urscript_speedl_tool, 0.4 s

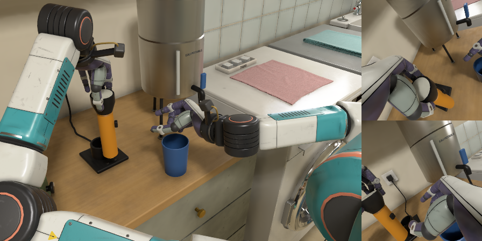R -53 412 654, -93 36 12, 8 -11 99, 26, tips 15 17 122, 15 78 123, 7 37 87, -8 31 78, -18 32 70. L -178 353 656, 1 100 -1, -2 -1 -100, 49, tips 15 -14 122, 21 -78 123, 4 -78 123, -12 -71 120, -27 -72 108. Camera 581, 0 53 85, 100 0 0

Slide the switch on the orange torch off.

speedl(in_tool([0.001, 0.002, -0.002, 0.00, 0.00, 0.00]), a=5) # right
rq_move(185) # right
set_thumb([0.000, 0.000, 0.000]) # right
set_index([0.000, 0.000, 0.000]) # right
set_middle([0.000, 0.000, 0.000]) # right
set_ring([0.000, 0.000, 0.000]) # right
set_little([0.000, 0.000, 0.000]) # right
speedl(in_tool([-0.086, -0.135, -0.007, 0.00, 0.00, 0.10]), a=5) # left
rq_move(161) # left
set_thumb([0.000, 0.000, 0.000]) # left
set_index([0.000, 0.000, 0.000]) # left
set_middle([0.000, 0.000, 0.000]) # left
set_ring([0.000, 0.000, 0.000]) # left
set_little([0.000, 0.000, 0.000]) # left
